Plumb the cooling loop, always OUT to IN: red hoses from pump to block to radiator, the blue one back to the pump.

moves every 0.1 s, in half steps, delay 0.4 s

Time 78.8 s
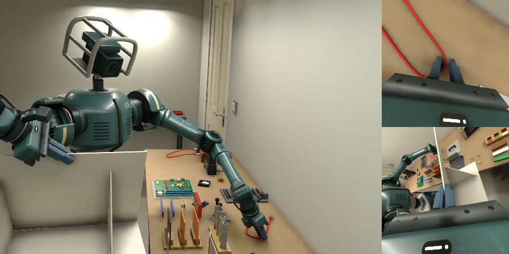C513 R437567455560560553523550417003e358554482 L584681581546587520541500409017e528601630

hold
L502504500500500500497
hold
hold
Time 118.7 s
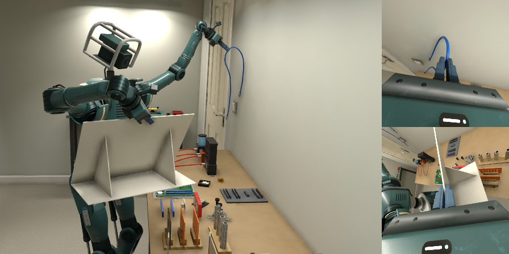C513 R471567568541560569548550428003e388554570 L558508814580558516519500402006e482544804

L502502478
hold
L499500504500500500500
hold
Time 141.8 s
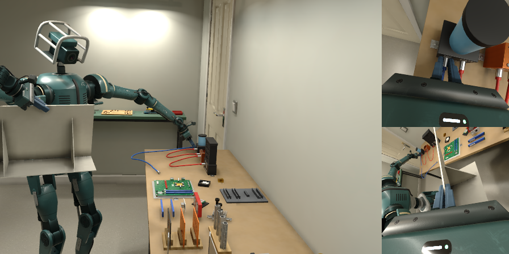C513 R367567600555560559532550419003e287554619 L516673860557582508515499401013e425588839

L525500499463500489500
L525500499474500487500
L525500499503500493500
L526498501521500496500
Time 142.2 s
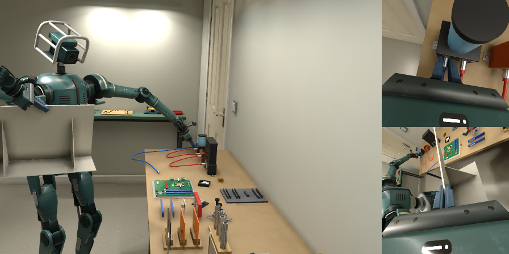C513 R367567600555560559532550419003e287554619 L516673860556582513515505401013e427585837

L527498499515500495500
L527498499505500493500
hold
hold
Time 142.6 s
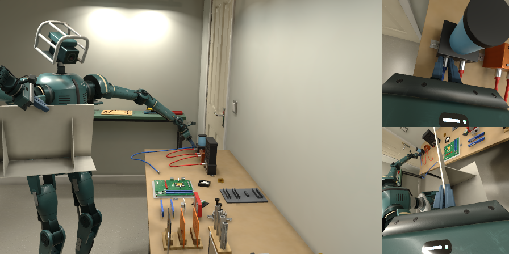C513 R367567600555560559532550419003e287554619 L516673860557582506515496401013e425589839

L526496501515500495500
L524494502529500497500e515488485
L524494502511502494500e505500493
L524496502484500489500e491522504
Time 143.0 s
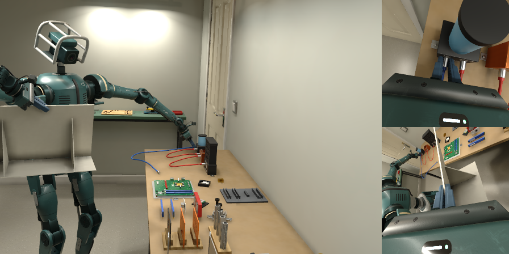C513 R367567600555560559532550419003e287554619 L516673860556582509515500401013e426587838

L524496502468500486500
L524496502464500485500
L526496503486498489500
L526496505515498495500
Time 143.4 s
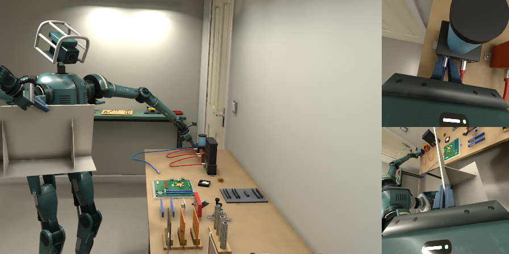C513 R367567600555560559532550419003e287554619 L516673860555582515515508401013e427585837

L526496505533500498500
L526494505537500497500
L526494503520502494500
L526494503490500490500
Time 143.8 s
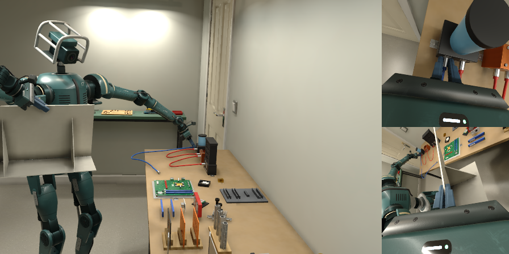C513 R367567600555560559532550419003e287554619 L517673860557582503515493401013e425590839

L526496503470500486500
L526496503462500485500
hold
L528496505510498492500
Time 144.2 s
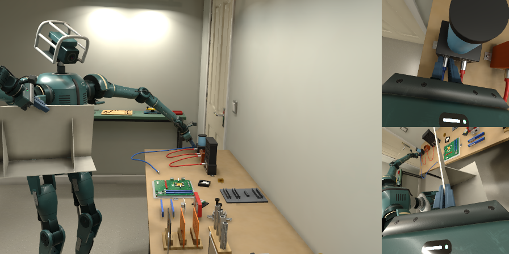C513 R367567600555560559531550419003e287554619 L516673860554582516515510402013e427585837

L528494505523498494500
L528494503516500493500
hold
hold
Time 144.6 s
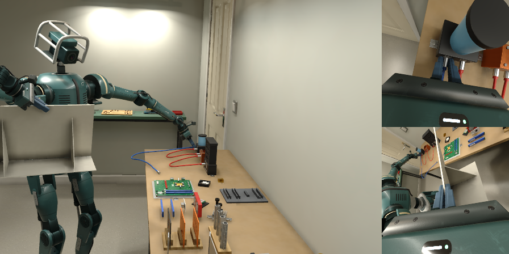C513 R367567600555560559532550419003e287554619 L516673860557582501515491402013e425590839

hold
L514496503501500496500
L500498500500500498510
L498498500500500498508
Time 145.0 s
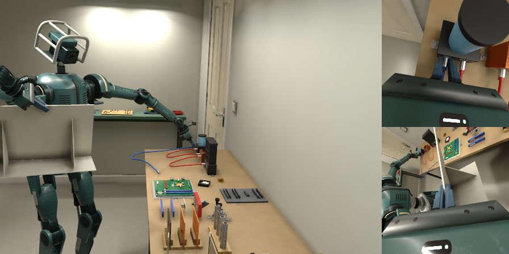C513 R367567600555560559532550419003e287554619 L516673860556583509515500401013e426588838

L498498502
hold
L498502500500500500500
L496502499
L494500499
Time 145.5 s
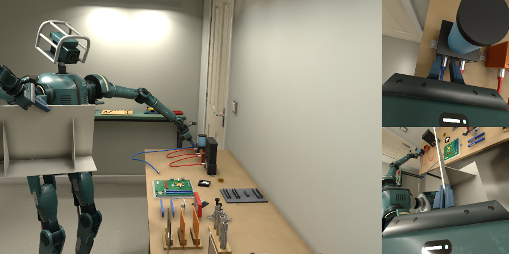C513 R368567600554560558531550419003e287554619 L516673859556583508515500401022e425586840

L494500501
hold
hold
L500500500500500500479
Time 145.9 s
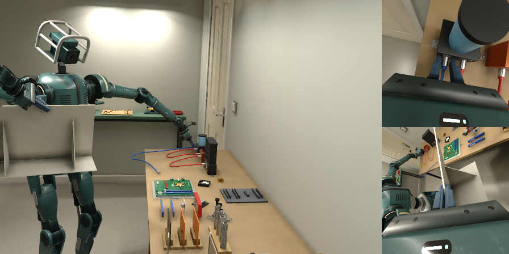C513 R368567600554560558531550419003e287554619 L516673860556582509515500401021e425586840

hold
hold
hold
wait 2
L502500500
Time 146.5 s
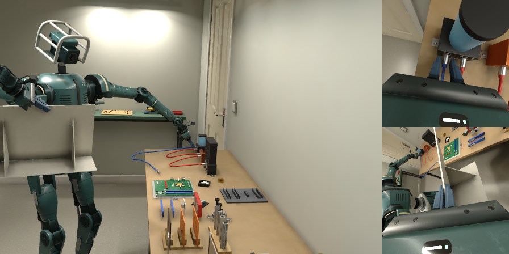C513 R368567600554560558531550419003e287554619 L515673860556582509515500401021e424585841

L508498501500500498500
L516498503501500496500
L522496504501500494500
L526496505503500493500
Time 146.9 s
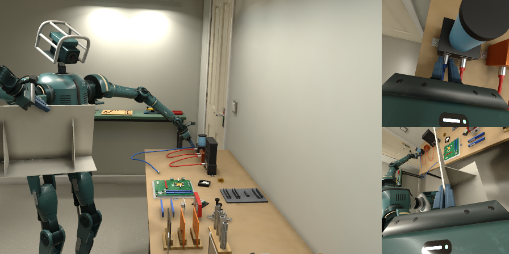C513 R368567600554560558531550419003e287554619 L515673860556582509515500401013e424585841

L526496505516498493500
L526494505527498495500
L526494505511500494500
L524496502484500489500
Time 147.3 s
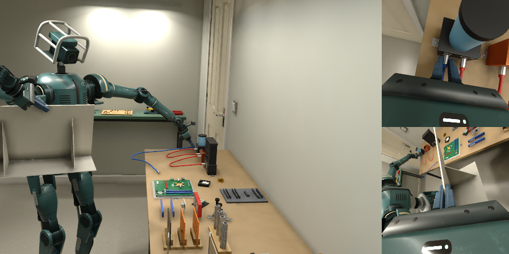C513 R367567600555560559532550419003e287554619 L515673860556583508514500401013e425586840

L524496504468500486500
L524496504464498485500
L526496505484498489500
L526496505513498494500
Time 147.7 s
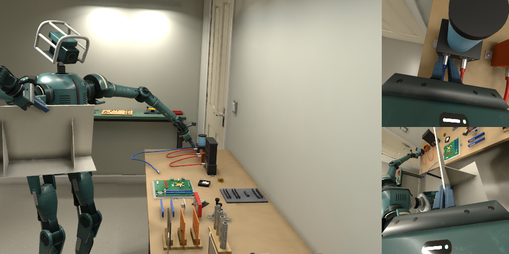C513 R367568600555560559531550419003e287554619 L515673860554582517515511402013e427585838

L526496505523498494500
hold
hold
hold
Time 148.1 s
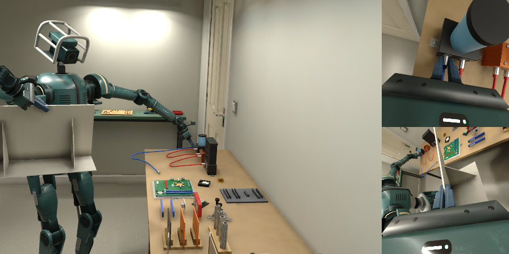C513 R367567600555560559532550419003e287554619 L516673860557582500514490402013e424589840

L522496504501500492500
L510496502501500496500
L498498500500500498513
L496498499500500500500
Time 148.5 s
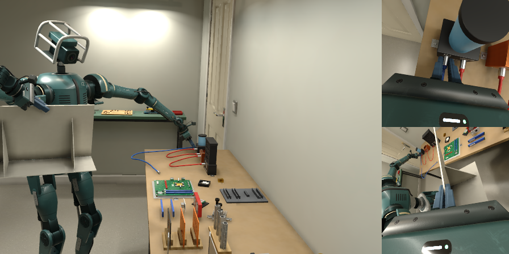C513 R367567600555560559531550419003e287554619 L516673860556583508515500401013e425587839

hold
hold
L498494500500500500504
L486456497
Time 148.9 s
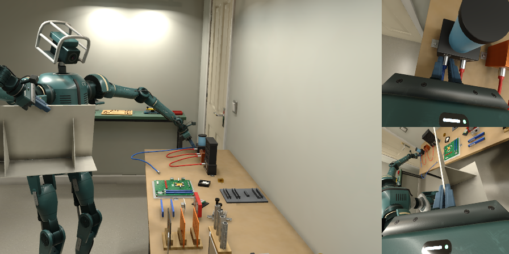C513 R368567600554560558531550419003e287554619 L516673860556583508515500401018e425585840

L472418489500502498510
L456426463500512498500
L452460432500526500500
L450488407498534500500
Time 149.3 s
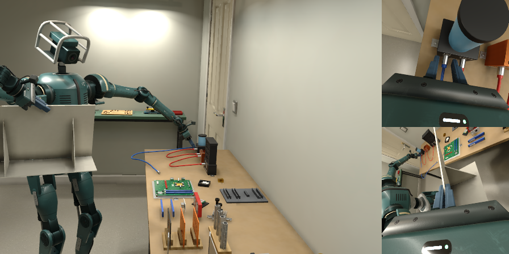C513 R368567600554560558531550419003e287554619 L515671859555583508515500401030e424585841

L450502399498536500500
L447508394500538500500
L447508394500540500500
L445510394498540502500
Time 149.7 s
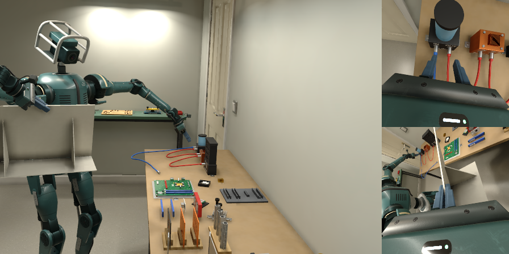C513 R368567600554560558531550419003e287554619 L506658849557582502503500400040e413574852

L447510394498538500500
L446510396498538500500
L446508396498538500500
L445508394500540500500
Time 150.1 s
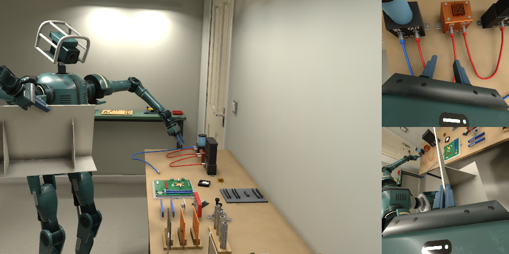C513 R368567600554560558531550419003e287554619 L494660826555582485474500403040e408571855

L444510396500538500500
L446510398498538500500
L444508396498538500500
L444508398500538502500
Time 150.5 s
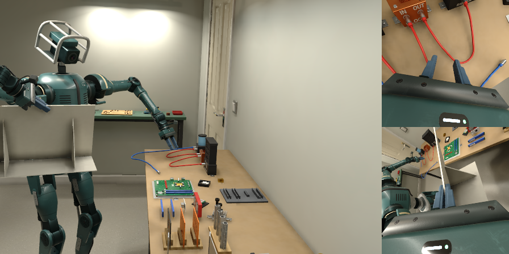C513 R368567600554560558531550419003e287554619 L483662803549582470448500415040e409571855

L444508398500538502500
L444508400500538500500
L446508406500536500500
L468506443498522500500
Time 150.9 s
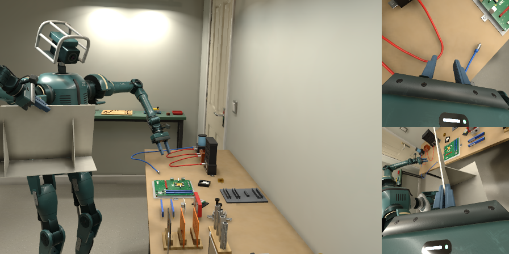C513 R368567600554560558531550419003e287554619 L471664781539582457426500433040e413574852

L489502482
L498500500
hold
hold
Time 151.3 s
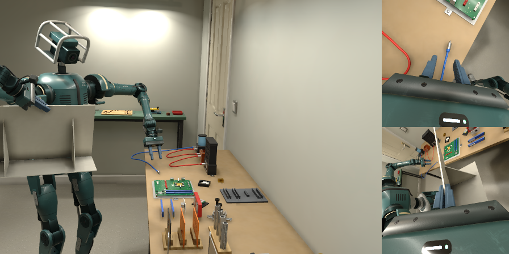C513 R368567600554560558531550419003e287554619 L460666760525582449410500456040e421579845

L512524482500500500488
L522546461498502500500
L523554452496502499500e540536449
L523552455496502497500
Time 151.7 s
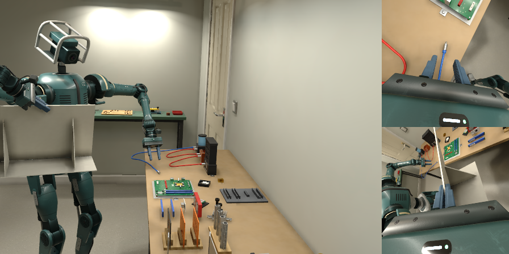C513 R368567600554560558531550419003e287554619 L460666759525582448410500456040e422580844

L516542470
L507534485498500500500
L503518494
hold
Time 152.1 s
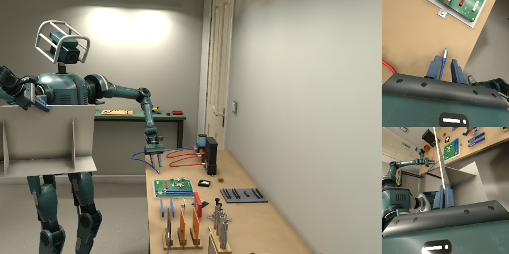C513 R368568600554560558531550419003e287554619 L464675751525581446409500458028e427585837

hold
L500504500500500500472
hold
hold
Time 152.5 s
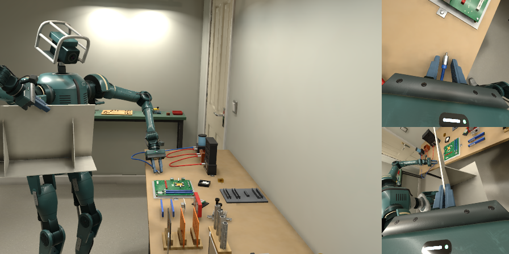C513 R368567600554560558531550419003e287554619 L466681748525580445409500458028e430590832

L496504497
hold
hold
L500500500
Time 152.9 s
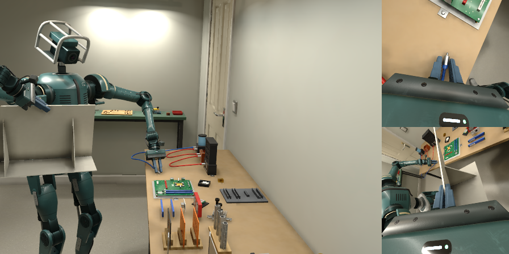C513 R368567600554560558531550419003e287554619 L466681748526580445409501458014e430591832

L512482502502492502500
L526462505502484500500
L543466508500474500500
L553484510498468500500
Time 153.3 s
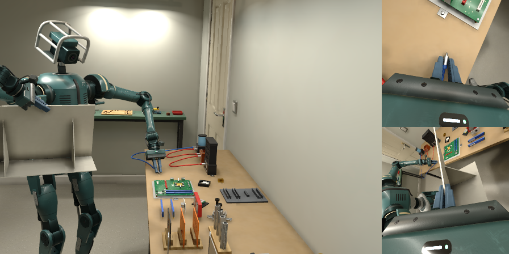C513 R368567600554560558531550419003e287554619 L466681748526580445409500458013e430591832

L557496511500466500500
L559498511500464498500
L559498513500462498500
L557498513500464500500e510510481
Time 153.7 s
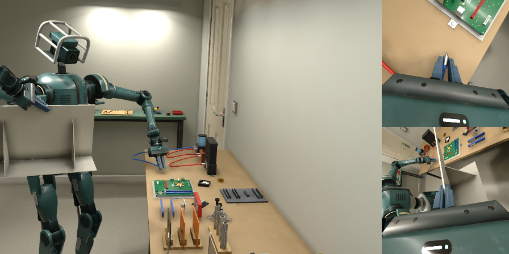C513 R368567600554560558531550419003e287554619 L473675749533580450416500445013e430589833

L557498513502464500500e512508478
L557496511502464500500
L555496512500464500500
L555496512500464500500
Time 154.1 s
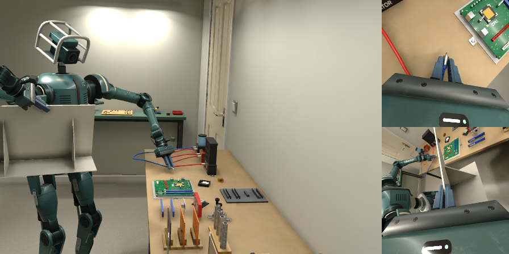C513 R368567600554560558531550419003e287554619 L485675752545580460434500425013e430593831

L554498514500464498500
L555498512500466498500
L557498513500464500500
L557496513500464500500
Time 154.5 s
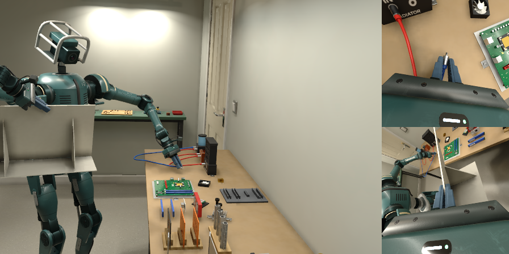C513 R368567600554560559531550419003e287554619 L497674754554580474457500410013e433595826

L554496514502464500500
L552496514502464500500
L553496512500466498500
L548498513500468498500
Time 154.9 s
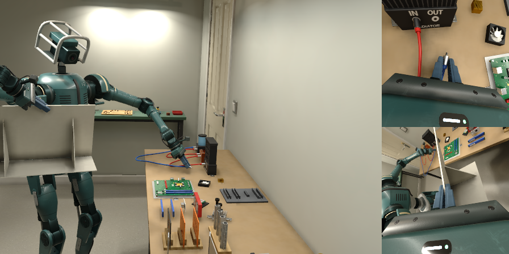C513 R368567600554560558531550419003e287554619 L510673757559580489483499402013e435598818

L529498508500480500500
L510498502500492500500
hold
hold
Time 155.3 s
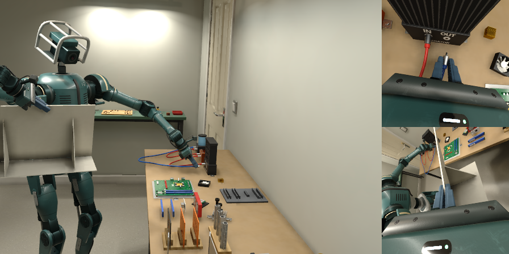C513 R368567600554560558531550419003e287554619 L521673761560580505509500400013e438601808

L514500503
L528500505500498500500
L526500503
L518500501
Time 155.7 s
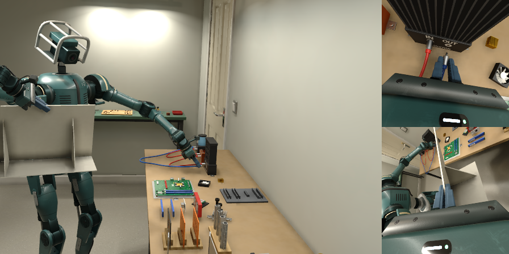C513 R368567600554560558531550419003e287554619 L524672761560580509516500401013e439602803

L516498501500500498500
L516498503501500496500
L518496503
L522496504503500494500
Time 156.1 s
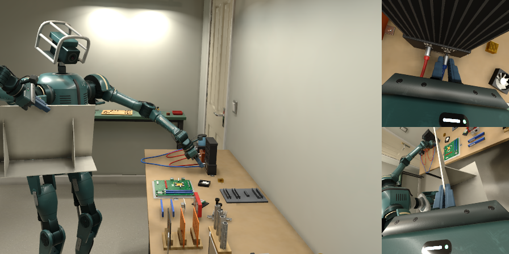C513 R368567600554560558531550419003e287554619 L528673762559580510516500401013e440602799

L526496505515500497500
L528496505525502497500
L526496505505502493500
L522494504478500490500
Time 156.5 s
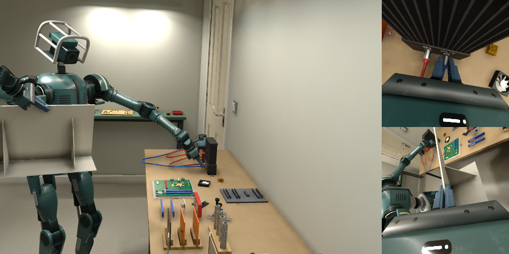C513 R367567600554560558531550419003e287554619 L529673762559580511517501401013e440602797

L520494504463500489500
L522494504465500489500
L522494504493500493500
L522494504521500498500
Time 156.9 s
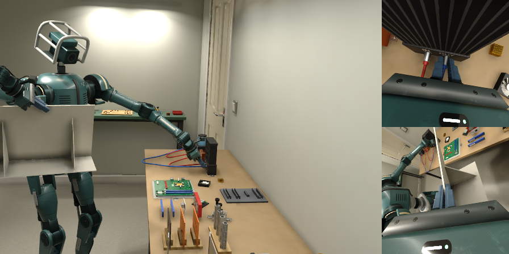C513 R367568600554560559531550419003e287554619 L531673762559579516517507402013e440603791

L524494504535500500500
L524494504533500500500
L524494504507500495500
L524494502478500490500
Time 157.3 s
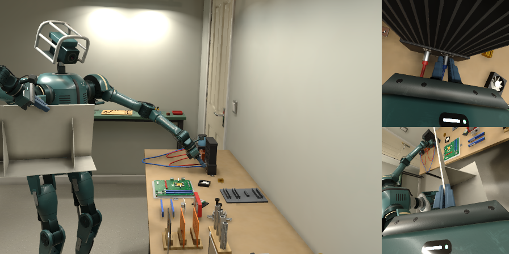C513 R367567600555560558531550419003e287554619 L531673762561579506516495402013e439603799

L524492502462500487500
L524492504466500487500
L526492505494500491500
L526492505517498495500
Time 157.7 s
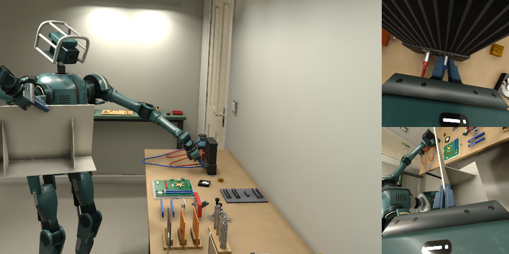C513 R367567600555560559531550419003e287554619 L531673762558580516517508402013e440603790

L526492503519498495500
hold
hold
R532498537502502502500 L512494502499500496500
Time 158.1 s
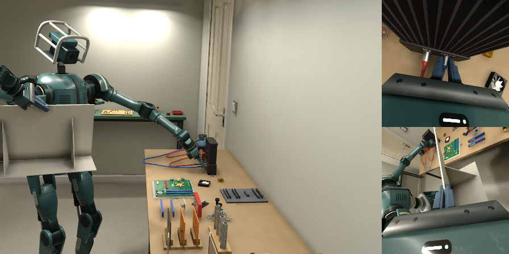C513 R367567600555560558531550419003e287554619 L531673762560580505516495401013e440603798

R558498572502506502500 L500498502500500500513e502490511
R564498590500506500500 L496498499
R559496588500506500500 L494492499500500498514
R559496586e510482502 L484456497
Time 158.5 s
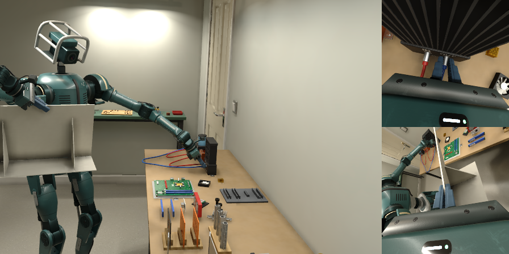C513 R368567601555560558531550419003e287554619 L531673762559580511517501401013e440603794

R561498587502504502500 L471418501
R561496587500506502500 L461406515
R561496589500506502500 L451408532500500498500
R561498585500506502500 L447418545
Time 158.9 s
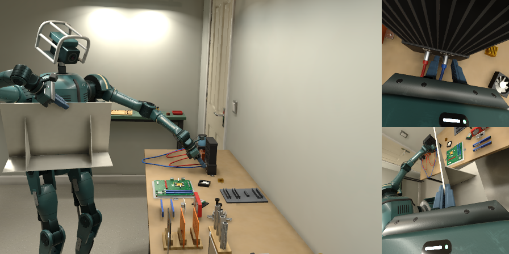C513 R382567619558560556527550418003e285555620 L530671762559580511517501401030e441601796

R563498587502506500500e542462506 L443422552498500498500
R561496587502506500500 L440430558498500498500
R561496587500506502500 L437434561500500498510
R561496585500506502500 L433442565
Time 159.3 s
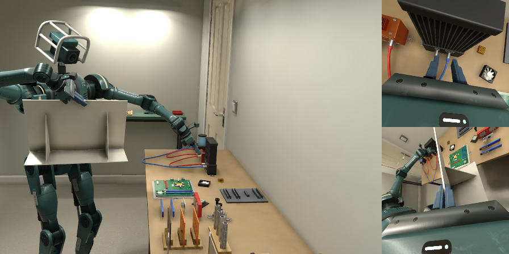C513 R396567638560560553523550417003e290550620 L521652766560579511516501401030e440593812

R562496583500506502500 L430450568
R563496585502506502500e568448527 L427458572
R563496585500506500500e571444536 L425462571
R563496585500506500500 L423466571
